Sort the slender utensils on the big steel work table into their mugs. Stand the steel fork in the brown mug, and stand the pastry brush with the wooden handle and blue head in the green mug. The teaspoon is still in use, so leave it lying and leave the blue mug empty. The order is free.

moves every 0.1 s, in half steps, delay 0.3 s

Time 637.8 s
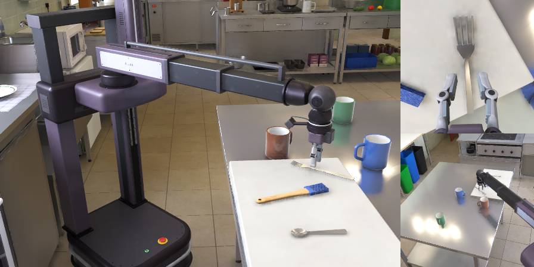C524 R585640519500600500558500582028e566591536

R500504500
R500506500
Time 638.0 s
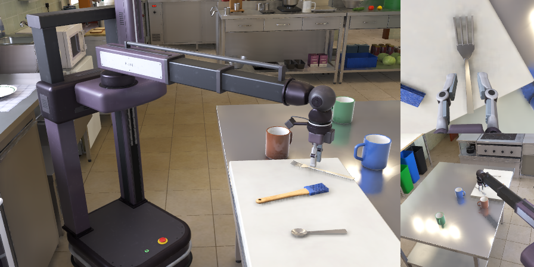C524 R585640519500600500558500582028e566591536

R500506500
R500506500
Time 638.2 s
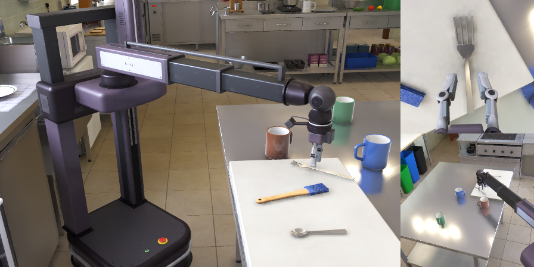C524 R585640519500600500558500582028e566591536

R500508500
R500510500
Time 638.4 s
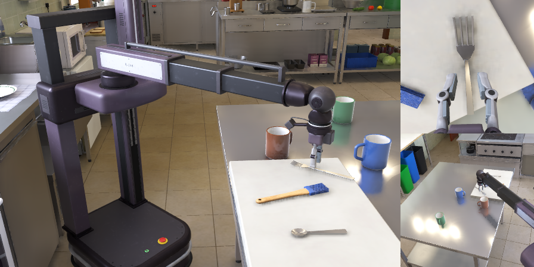C524 R585641519500600500558500582028e566592536

R500510500
R500508500
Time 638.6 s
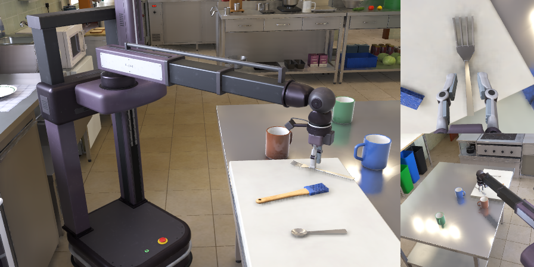C524 R585642519500600500558500582028e566593536

R500508500
R500508500
